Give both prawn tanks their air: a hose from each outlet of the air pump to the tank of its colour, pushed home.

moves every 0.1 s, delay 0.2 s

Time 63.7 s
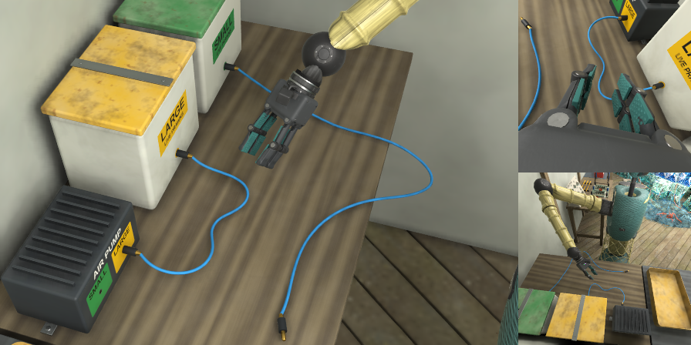C548 R502753489448569450431500572040e630651554

R505501446497483502500e476521502
R506501446496483502500e475524502
R506502446496483502500e473526501
R506503445495484502500
R506502445494484502500
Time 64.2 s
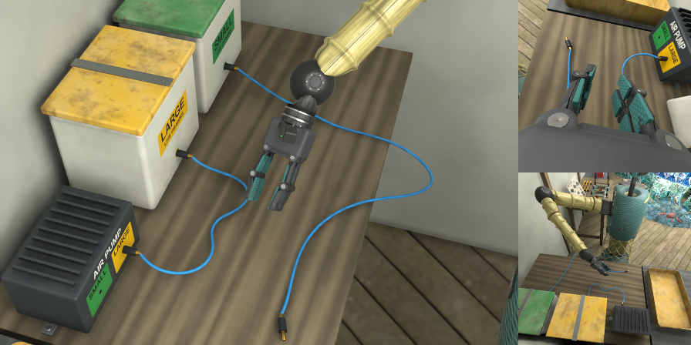C548 R505753460465566434412500547040e617659554

R506503446494484502500
R505506449494483501500
R505512454494483501500e464539492
R504521468493484501500
R503527482493486501500
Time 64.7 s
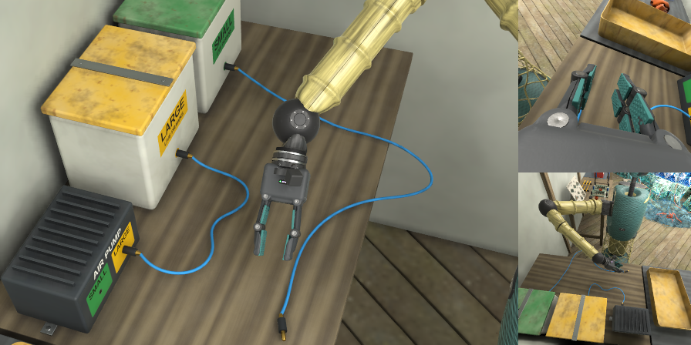C548 R509755431486559421402500518040e599672551

R501524491494489500500
R500517495496493500500
R501509497498497500500
hold
hold
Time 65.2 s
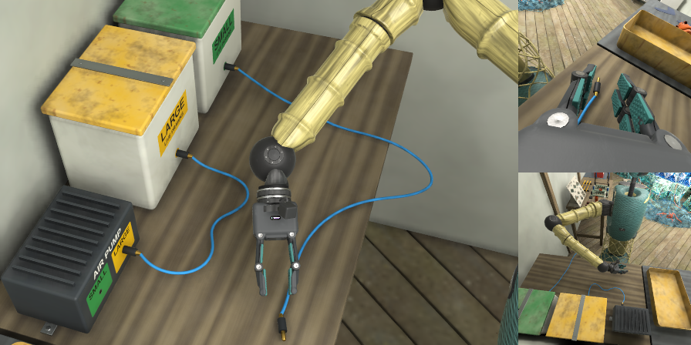C548 R510767421505551414400500495040e588692549

hold
R500503497497499500492
R501506494494499500500
R503510492492499499500
R503511490490499499500
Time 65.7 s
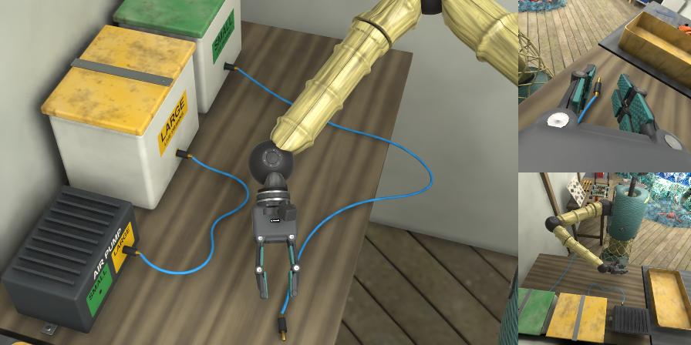C548 R510767420506549413400500494039e587695549

R503512489490499499500e503543502
R503512492492499500500e504538501
R502512495494500500500e501525499
R501512496496500500500e500519498
R500513496497500499500e499516498
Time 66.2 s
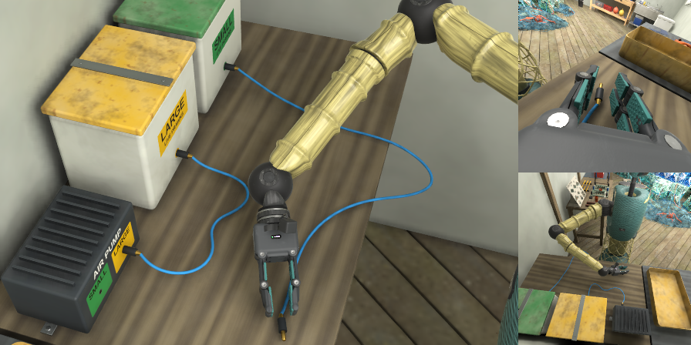C548 R512773415508534406400500491032e588714550

R500511498498500500500e499511498
R501507499499500500500e500508499
hold
hold
R501501499
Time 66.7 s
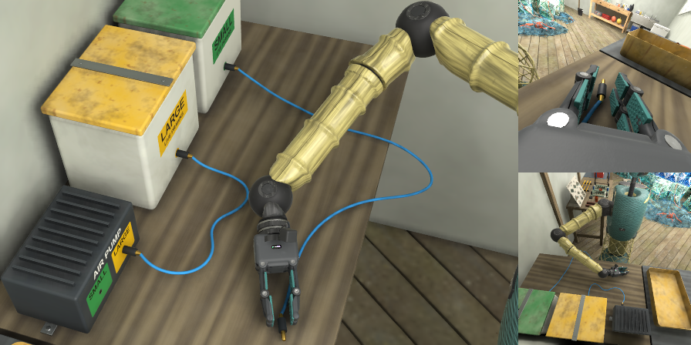C548 R512778414508529405400500491032e588721549

R501499499500500500493
hold
hold
hold
R500500500501500499475
hold
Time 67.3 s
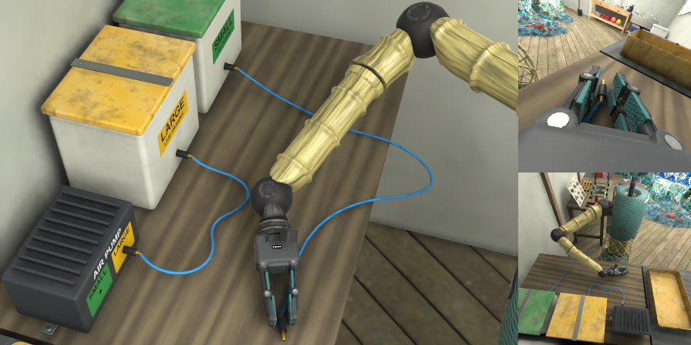C548 R512778414508529405400500491025e588721549

R500499499500500500500
hold
R500500500
hold
hold
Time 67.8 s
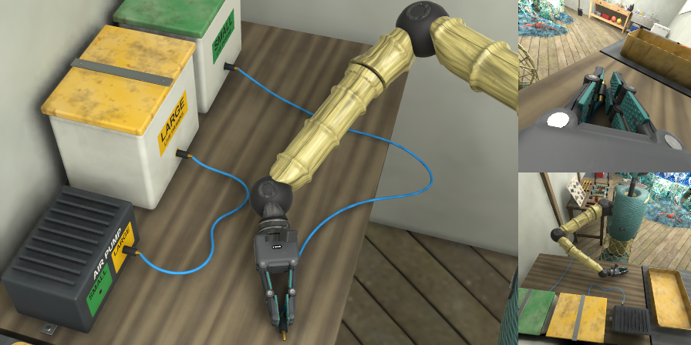C548 R512778414508529405400500491014e588720549

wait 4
R501500500
hold
R500500500
hold
R499499499
R497491499501502500500
R494482499502505500500
R491472499504510500500
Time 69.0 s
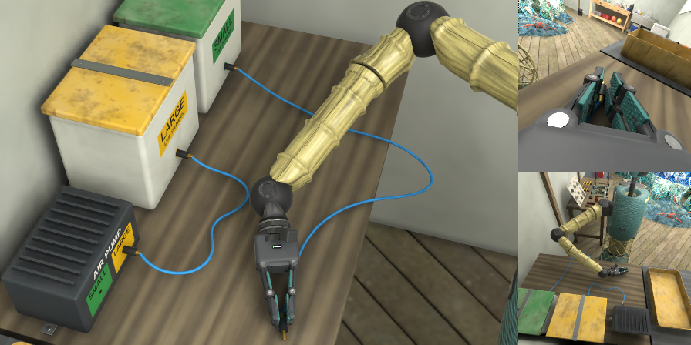C548 R512778414508529405400500491014e588720549

R488468499505513500500e506464506
R487474499507515500500e503459503
R488484499509516499500e499454498
R489489498510516498500
R490493498510516498500
